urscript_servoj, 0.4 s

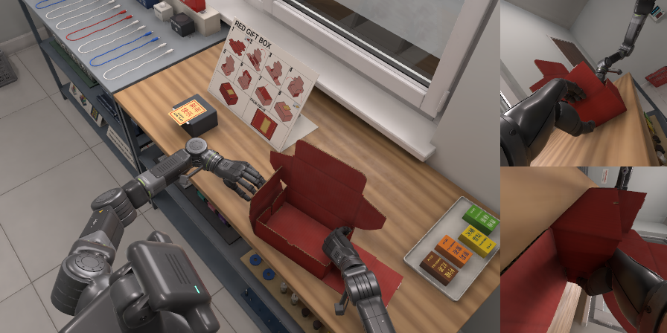R joints 55 45 -63 102 51 -28 -51, 590 -113 40, 82 3 -58, 0 100 5, 0, tips 16 37 123, 21 49 125, 5 50 125, -12 49 122, -28 50 109. L joints 54 39 -43 61 143 -79 -94, 540 173 77, 5 -77 -64, 1 64 -77, 54, tips 15 -15 125, 21 -83 126, 4 -86 125, -12 -87 121, -27 -86 110. Torso joints 232. Base. Camera -34 -258 1115, 50 38 -78, 60 -80 -1
servoj([0.9637, 0.7912, -1.0959, 1.7872, 0.8880, -0.4893, -0.8971]) # right
rq_move(255) # right
set_thumb([0.016, 0.037, 0.123]) # right
set_index([0.021, 0.049, 0.125]) # right
set_middle([0.005, 0.050, 0.125]) # right
set_ring([-0.012, 0.049, 0.122]) # right
set_little([-0.028, 0.050, 0.109]) # right
servoj([0.9383, 0.6854, -0.7545, 1.0598, 2.4896, -1.3777, -1.6366]) # left
rq_move(111) # left
set_thumb([0.015, -0.015, 0.125]) # left
set_index([0.021, -0.083, 0.126]) # left
set_middle([0.004, -0.086, 0.125]) # left
set_ring([-0.012, -0.087, 0.121]) # left
set_little([-0.027, -0.086, 0.110]) # left
set_torso([0.232])
set_base([0.000, 0.000, 0.0000])

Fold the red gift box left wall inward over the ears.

servoj([0.9544, 0.7915, -1.0920, 1.7869, 0.8750, -0.4808, -0.8936]) # right
set_thumb([0.020, 0.067, 0.109]) # right
set_index([0.018, 0.027, 0.113]) # right
set_middle([0.005, 0.044, 0.121]) # right
set_ring([-0.011, 0.044, 0.119]) # right
set_little([-0.025, 0.047, 0.108]) # right
servoj([0.8950, 0.6341, -0.6750, 1.0785, 2.4632, -1.3688, -1.6193]) # left
rq_move(115) # left
set_thumb([0.015, -0.013, 0.124]) # left
set_index([0.021, -0.081, 0.125]) # left
set_middle([0.004, -0.081, 0.126]) # left
set_ring([-0.012, -0.082, 0.121]) # left
set_little([-0.028, -0.083, 0.110]) # left
set_base([0.000, 0.000, 0.0001])
